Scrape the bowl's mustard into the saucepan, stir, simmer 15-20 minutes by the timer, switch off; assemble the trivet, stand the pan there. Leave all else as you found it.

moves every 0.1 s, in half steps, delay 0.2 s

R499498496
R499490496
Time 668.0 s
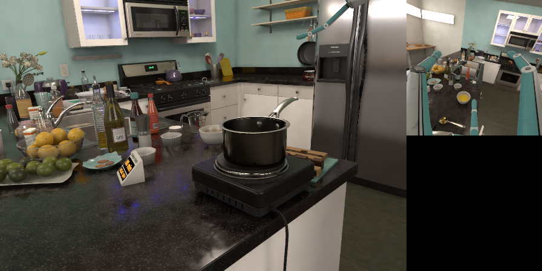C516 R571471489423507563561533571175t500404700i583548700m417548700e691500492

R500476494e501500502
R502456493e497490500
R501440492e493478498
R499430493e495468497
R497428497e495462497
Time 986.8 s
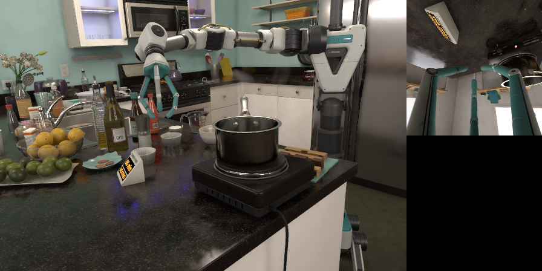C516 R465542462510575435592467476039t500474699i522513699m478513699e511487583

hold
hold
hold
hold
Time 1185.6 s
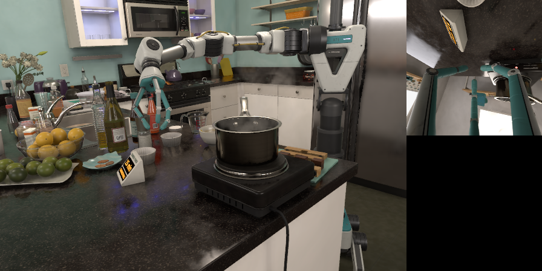C516 R460552467510573433598482496037t500475699i521513699m478513699e510494586

hold
hold
hold
hold
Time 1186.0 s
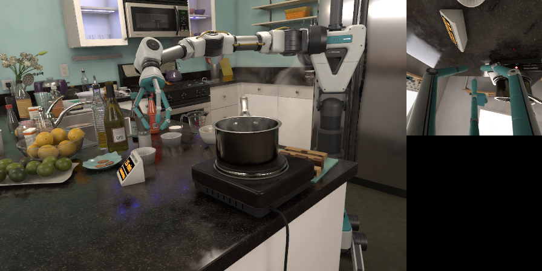C516 R460552467510573433598482496037t500475699i521513699m478513699e510494586

hold
hold
hold
hold
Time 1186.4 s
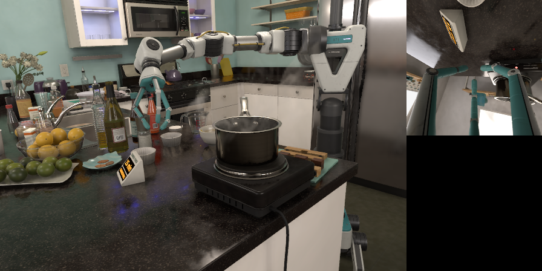C516 R460552467510573433598482496037t500475699i521513699m478513699e510494586

hold
hold
hold
hold
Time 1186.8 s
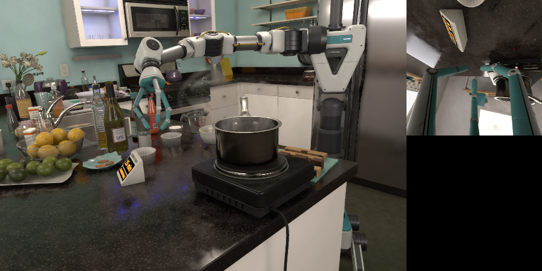C516 R460552467510573433598482496037t500475699i521513699m478513699e510494586

hold
hold
hold
hold
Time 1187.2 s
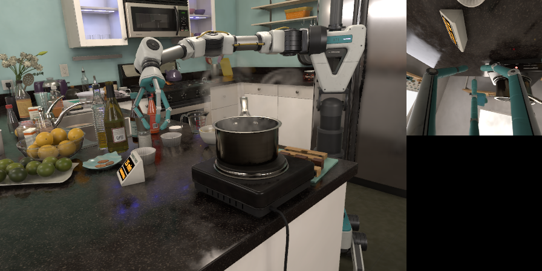C516 R460552467510573433598482496037t500475699i521513699m478513699e510494586

hold
hold
hold
hold
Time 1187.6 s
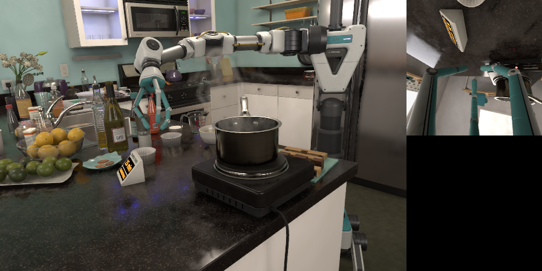C516 R460552467510573433598482496037t500475699i521513699m478513699e510494586

hold
hold
hold
hold
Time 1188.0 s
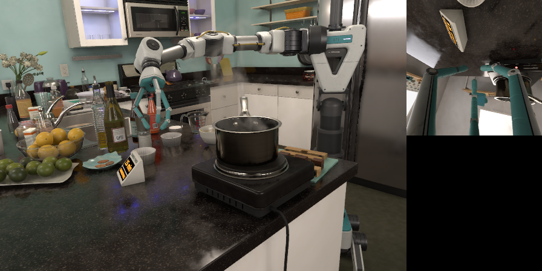C516 R460552467510573433598482496037t500475699i521513699m478513699e510494586

hold
hold
hold
hold
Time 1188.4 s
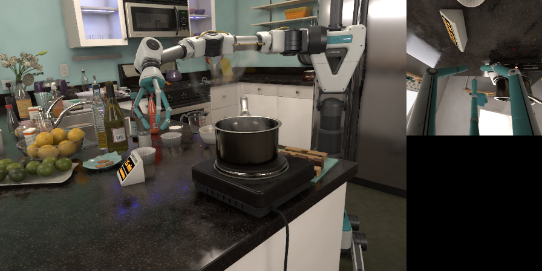C516 R460552467510573433598482496037t500475699i521513699m478513699e510494586

hold
hold
hold
hold
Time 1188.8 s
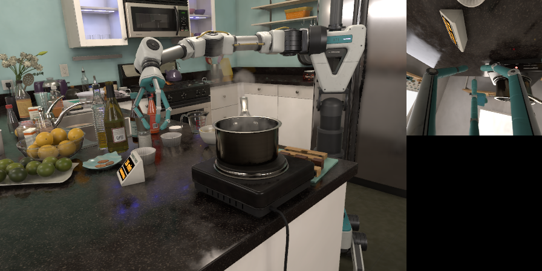C516 R460552467510573433598482496037t500475699i521513699m478513699e510494586

hold
hold
hold
hold
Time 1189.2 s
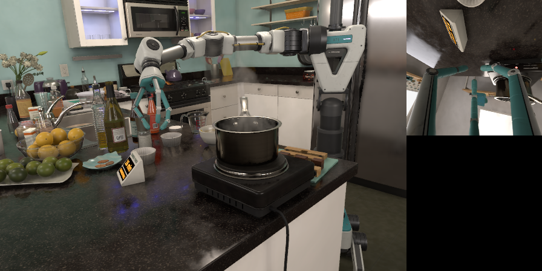C516 R460552467510573433598482496037t500475699i521513699m478513699e510494586

hold
hold
hold
hold
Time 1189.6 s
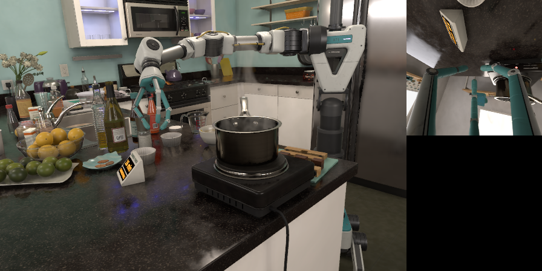C516 R460552467510573433598482496037t500475699i521513699m478513699e510494586

hold
hold
hold
hold
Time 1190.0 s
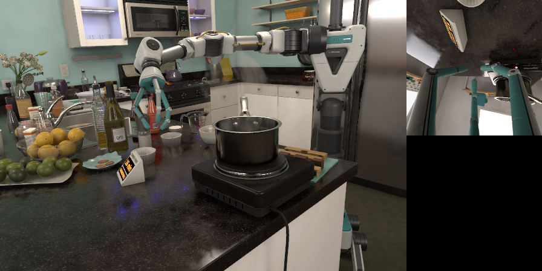C516 R460552467510573433598482496037t500475699i521513699m478513699e510494586

hold
hold
hold
R514506501498500496500t500502500i499499500m502499500
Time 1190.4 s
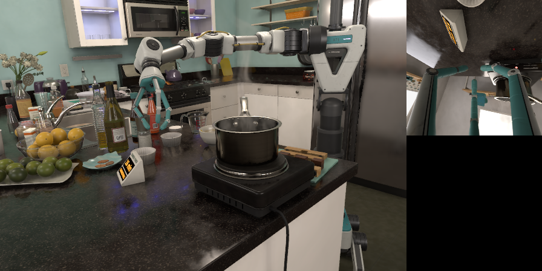C516 R460552467510573433598482496037t500475699i521513699m478513699e510494586

R527518499496498489500t500504499i494497499m506497499
R548540492491498477500t500501500i499499500m501499500
R565558486485496467500
R582576482482494459500
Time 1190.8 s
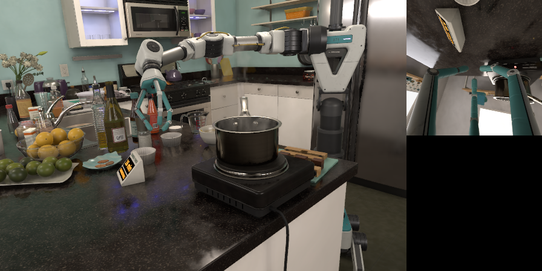C516 R463555466515571431597477497030t500478699i518511699m482511699e510496587

R589582480480494455500
R592586480478494454500
R590586478479494457500
R581580474482496462500
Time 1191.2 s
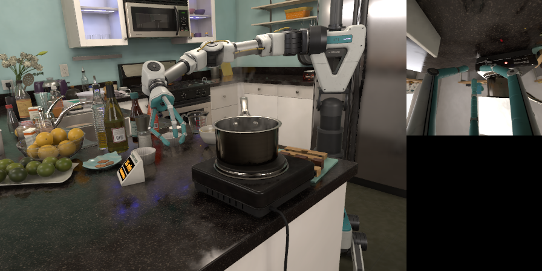C516 R477567462533558426589455503034t500477699i520511699m480511699e511507586

R569570466486496473500
R552552462491498482500
R540536461
R531522466
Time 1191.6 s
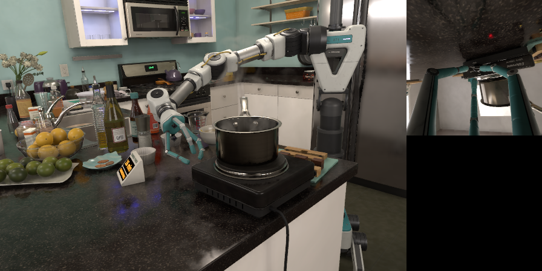C516 R489579456544545422579440510034t500477699i520511699m480511699e515519580

R527510473
R524504481
R517498488
hold
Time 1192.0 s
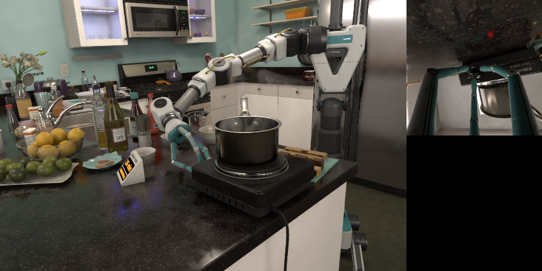C516 R493582451545544422578439511034t500477699i520511699m480511699e518523575

R508496499
hold
Rt500502500i498499500m500501500
Rt500504500i496498500
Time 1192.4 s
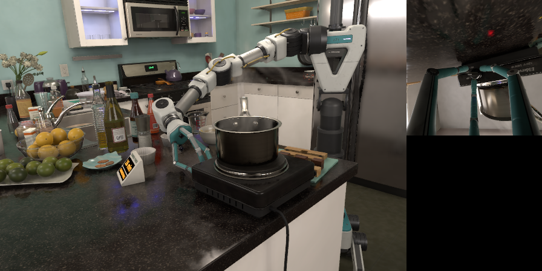C516 R494582450545544422578439511034t500477699i520511699m479511699e518523574

Rt500504500
Rt500504500i496498500
Rt500504500i496498500
Rt500504500
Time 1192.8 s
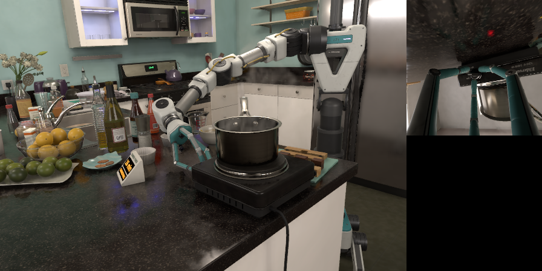C516 R494582450545544422578439511028t500481699i516509699m479512699e518523574

Rt500502499i496498499m505497499
Rt500504498i494496497m509495497
R506496502499500502500t500505498i492495497m511494497
R505496504496496507500
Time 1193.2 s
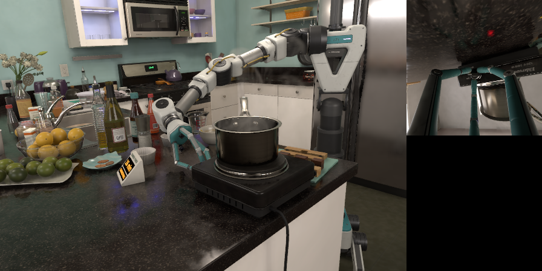C516 R494582450545544422578439511022t500485698i512507699m480511699e518523574

R505498504493492515500i493498499
R505498504486486527500m510495498
R505498504478478539500
R505498504472472550500i495499498
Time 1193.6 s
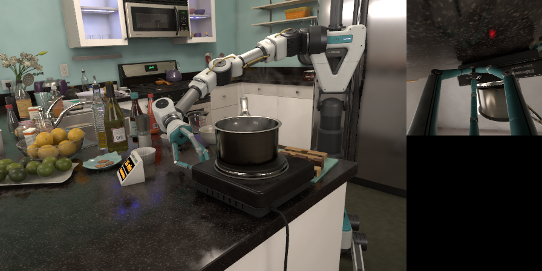C516 R494582450545544422582445516019t500486698i510504698m479511699e518523574

R505498504470470556500
R506498505469468557500
R506498505469468557500
R505498504467468559500
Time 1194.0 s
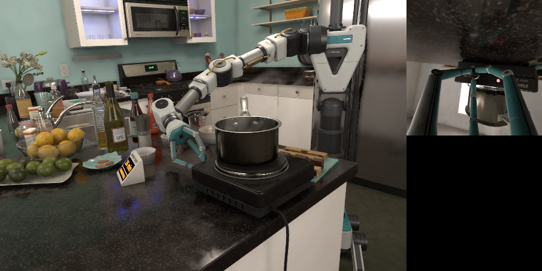C516 R493582450545543422589474536020t500486698i511503698m477510699e518524575

R506498502467468559500
R506498502469468560500
R506498502469468560500
R507498501470468558500
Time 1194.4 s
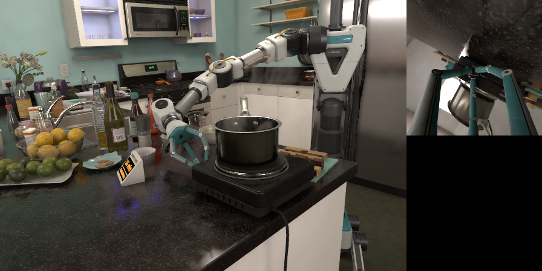C516 R493582450545543422584510553020t500487698i511502698m477509699e519526574

R506498499469468557500
R506496499469468557500e512508479
R506496499469468557500
R506494499469468557500m511498498
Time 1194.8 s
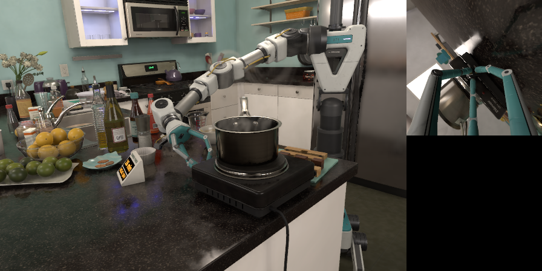C516 R493582450545543422564545562018t500488697i511502698m478508699e520527573

R506492499467470559500i494500498
R506492499469470557500t500503499m509496497
R507490501468470554500t500504499i495498498m509493497
R509492502474476544500
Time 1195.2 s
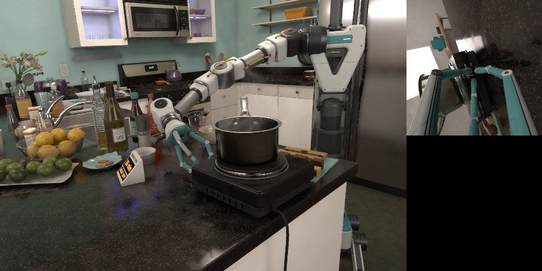C516 R492582449544544422534572560015t500488697i508503697m481510699e520526573

R509492502481482533500i495500499m510495497
R510492503489488520500t500502500i498501500m508496498
hold
Rt500504499i496500499m508495498
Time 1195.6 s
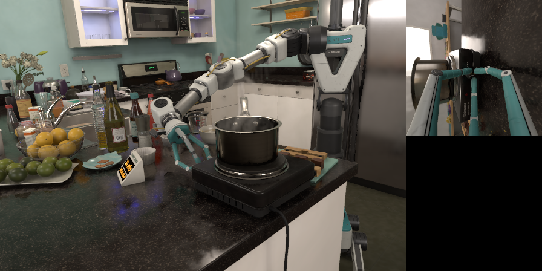C516 R492582449544544422511584553012t500488697i507502697m484509698e520527573

Rt500505499i495499498m510494497
Rt500506498i494498497m511494496
Rt500508498i493497497m513493496
R512496502i492497496m514492495
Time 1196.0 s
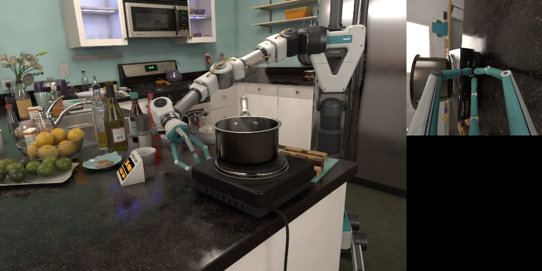C516 R492581449545544422509584553012t500488698i506502696m484510698e520527572

Rt500509497i491496496m515491494
Rt500510497i490496496m517490494
Rt500511496i489496496m518489493
Rt500512495i488496495m519488492
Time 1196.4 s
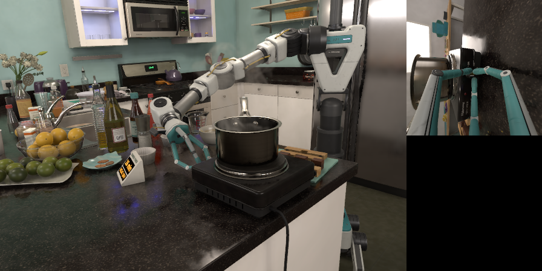C516 R492581449545544422509585553010t500489698i504499695m484510699e520527572

Rt500514495i487496495m521487492
Ri486495494m522487491
Rt500515495m523486491
Rm522486491
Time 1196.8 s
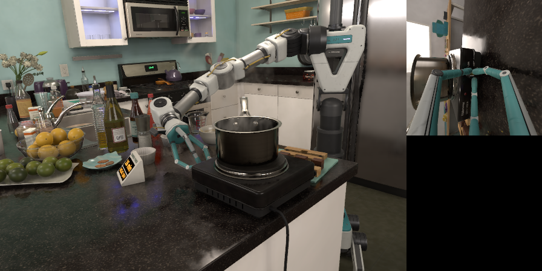C516 R492581449545544422509585553010t500489697i504499695m484510699e520527572

Rt500511496i490498496m519488493
Rt500500499i502505500m508494497
Rt500490502i514512504m498500501
R512496502t500488502i516513504m496502501
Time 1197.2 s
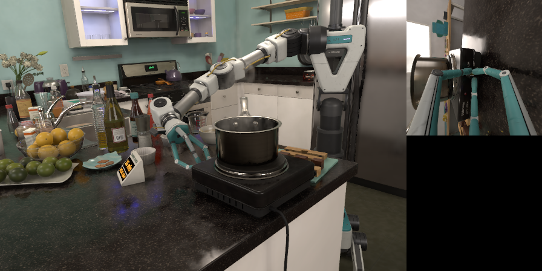C516 R492581449545544422509584553010t500488697i504499695m484510698e520527572

Rt500488503i515512504m494503502
Rt500495501i506504501m495503501
Rt500499500m499501500
Rt500501500i499499500
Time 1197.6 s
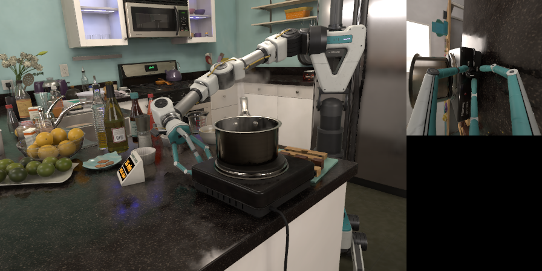C516 R493582449545544422509584553037t500475700i522513700m479512700e520527572

Ri499499500m501499500
hold
hold
hold
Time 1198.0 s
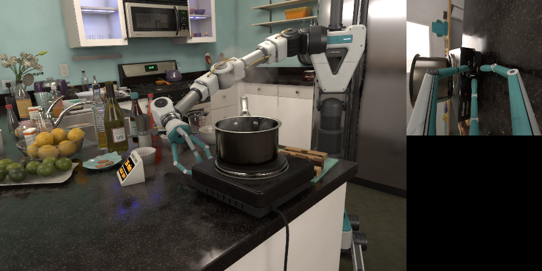C516 R493581449545544422509584553035t500476700i520512700m480512700e520527572

hold
R502494510
R496492517
R488482534
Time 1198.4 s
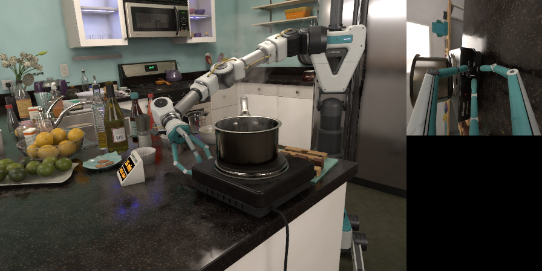C516 R493581449545544422509584553034t500476700i520512700m480512700e520527572

R483470549502502501500
R489448561505506504500
R504424565509508505500
R526398566514514509500
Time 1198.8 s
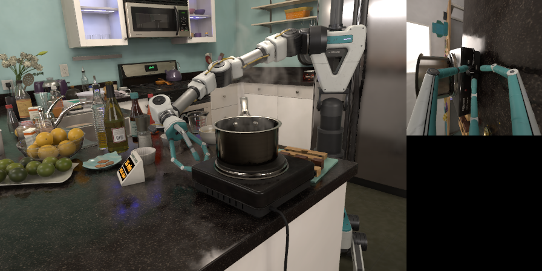C516 R490578455544545422509584554034t500476700i520512700m480512700e516523580

R549382563520518511500
R561370561521520512500
R568366559524522512500
R568370556524522512500
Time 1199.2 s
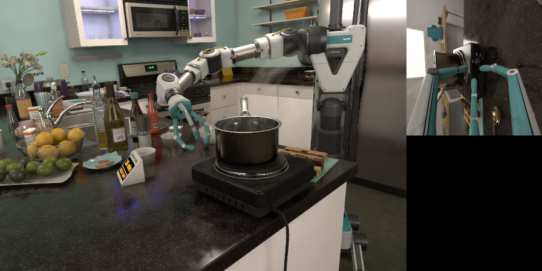C516 R494562465534554423510579560034t500476700i520512700m480512700e508508602

R565374553524522512500
R561380552524520512500
R557380550524520512500
R559378551525522513500e503462513
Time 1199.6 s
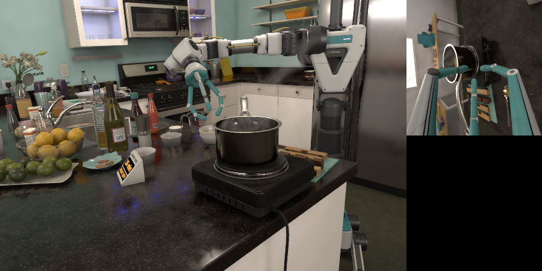C516 R504542474520566427513572568034t500476700i520512700m480512700e507497615

R558376553525524513500e504458498
R558374553525524513500
R558382550524522512500
R547404541520518511500
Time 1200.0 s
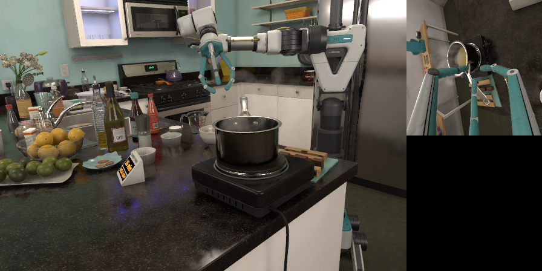C516 R512523483507576435517563576034t500476700i520512700m480512700e507491616

R534430528515514507500
R519460518509508505500
R511480509
hold
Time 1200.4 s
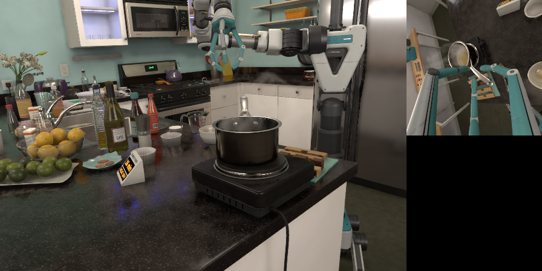C516 R517511488498581442521557579034t500476700i520512700m480512700e508486611

hold
hold
hold
hold
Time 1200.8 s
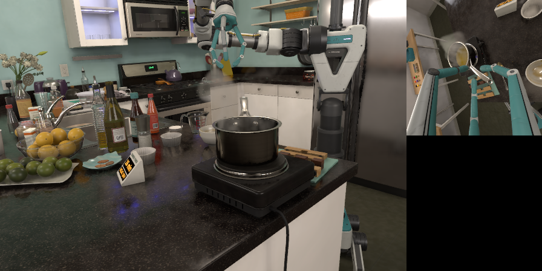C516 R517510489497582443521557580034t500476700i520512700m480512700e508485611

hold
R503498500
hold
hold
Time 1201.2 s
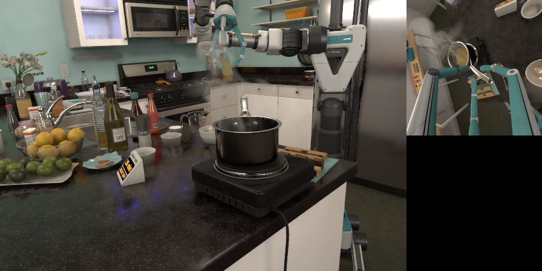C516 R517510489497582443521557580034t500476700i520512700m480512700e508485611

hold
hold
B500501498
B501505492
